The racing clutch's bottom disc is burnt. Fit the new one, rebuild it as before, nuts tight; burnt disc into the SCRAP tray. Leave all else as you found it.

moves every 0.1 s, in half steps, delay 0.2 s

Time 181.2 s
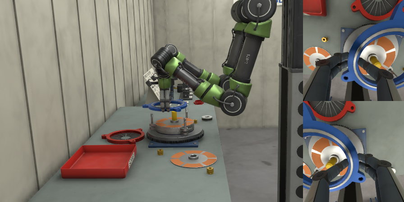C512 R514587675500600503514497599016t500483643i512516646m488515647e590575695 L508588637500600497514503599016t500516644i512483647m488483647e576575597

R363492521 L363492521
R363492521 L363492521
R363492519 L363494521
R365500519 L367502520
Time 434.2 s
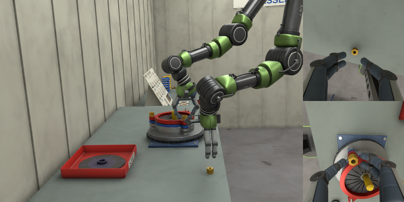C512 R530596630489599500401489491033t500474646i512525647m488524646e594512664 L543609545500600492500508600034t500526646i512474646m488475646e619535573

R502496504502342498500
R502498504504342498500
R502498506504342500500
R502498504504342500500
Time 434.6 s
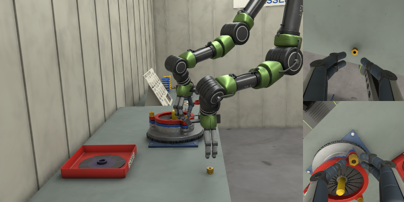C512 R530596630494600492443490418033t500474646i512525647m488524646e595511660 L544609545500600492500508600034t500526646i512474646m488475646e619535573

R502498506504342500500
R502498504504342500500
R502498504504342502500
R502498502504342502500
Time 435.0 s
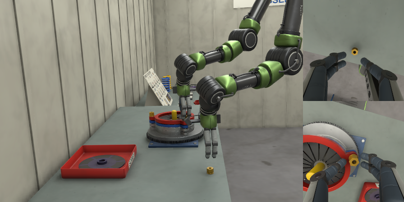C512 R530596630502600491526491404033t500474646i512525647m488524646e604519662 L544609545500600492500508600034t500526646i512474646m488475646e619535573

R502498502502342504500
R500500502502346504500
R498500504500386504500
R498500502500432504500
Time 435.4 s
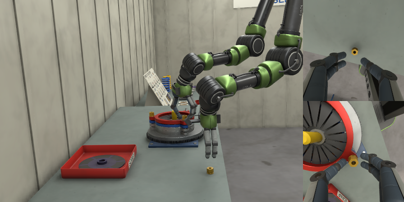C512 R530596630508600497590491458033t500474646i512525647m488524646e614526668 L544609545500600492500508600034t500526646i512474646m488475646e619535573

hold
hold
hold
hold
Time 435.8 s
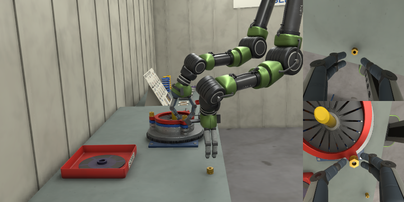C512 R530596630507600500600493496033t500474646i512525647m488524646e618529672 L544609546500600492500508600034t500526646i512474646m488475646e619535573

Rt500504500i500496500m500498501
Rt500513500i500488500m500489501
Rt500513500i500487500
Rt500503499i500495499m500494499
Rt500509496i500493497m500493497
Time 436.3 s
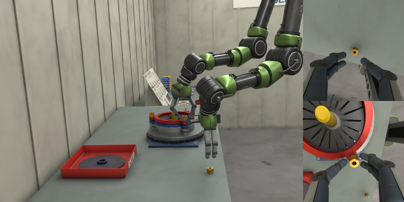C512 R530596630507600500600493497026t500479646i512521647m488522647e618529672 L544609545500600492500508600034t500526646i512474646m488475646e619535573

Rt500521489i500486493m500483492
R502498502500504502500t500531482i500478489m500475488
R502498502500526500500t500532480i500478489m500474487
R504496502500554500500t500530482i500480490
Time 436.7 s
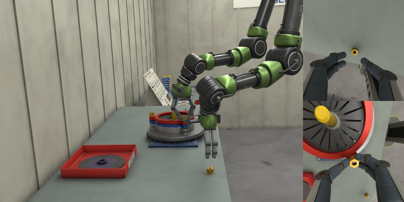C512 R530597630507600500600493497012t500485645i512512645m488516646e618529672 L543609545500600492500508600034t500526646i512474646m488475646e619535573

R504496502500576500500t500524487i500485493m500478490
R504496502500588502500t500527485i500483492m500476489
R504496502500608502500t500530483i500480490m500474487
R504496502500628502500t500531481i500479489m500472486
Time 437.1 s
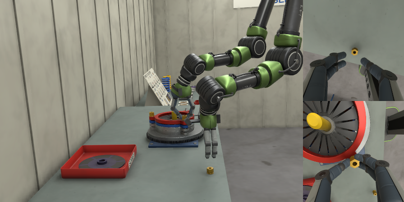C512 R530597630507600498596493475010t500486644i512510645m488516646e617528670 L543609546500600492500508600034t500526646i512474646m488475646e619535573

R504496502500644502500
R504496502502654502500
R504496502502656500500
R504496502502658500500
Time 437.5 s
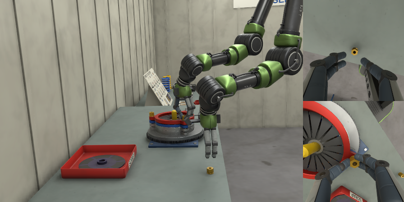C512 R530597630504600494562492422010t500486644i512510644m488516646e611524665 L544609546500600492500508600034t500526646i512474646m488475646e619535573

R502496502502658500500
R502494502502658500500
R502494502502656500500
R502494502500656498500
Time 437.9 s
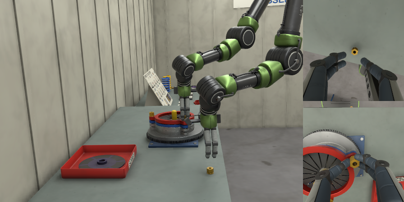C512 R531597630498600492481492402010t500486644i512510644m488516646e600514660 L544609546500600492500508600034t500526646i512474646m488475646e619535573

R500494502500658498500
R500496502500658498500
R500496502500658498500
R500496502498658498500
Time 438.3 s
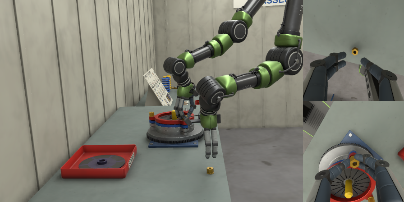C512 R531597629492600496414492450010t500486644i512510644m488516646e592508660 L544609545500600492500508600034t500526646i512474646m488475646e619535573

R500496504498658498500
R500496504498658498500
R500496504498658500500
R500496504498658500500
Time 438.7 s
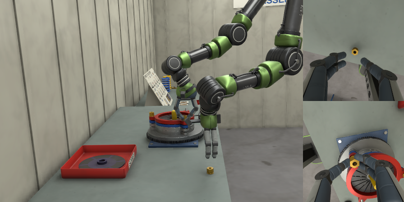C512 R531597629492600503406491532010t500486644i512510644m488516646e594513666 L544609545500600492500508600034t500526646i512474646m488475646e619535573

R500496506496658500500
R500496506496658500500
R502496506496660502500
R502496506496654502500
